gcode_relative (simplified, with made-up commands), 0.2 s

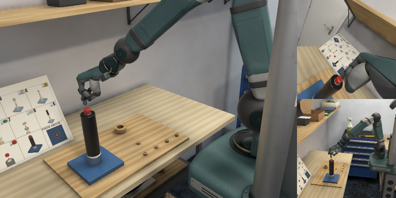R 525 253 274, 16 16 -97, 91 35 21, 0, tips 25 47 84, 17 51 125, 6 44 76. Base. Camera -250 625 665, 70 -57 -43, -65 -76 -5

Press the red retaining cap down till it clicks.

G91 G1 X0.0 Y0.1 Z-1.1
M100 (thumb) -0.7 -1.8 0.3
M100 (middle) 1.0 0.6 0.2
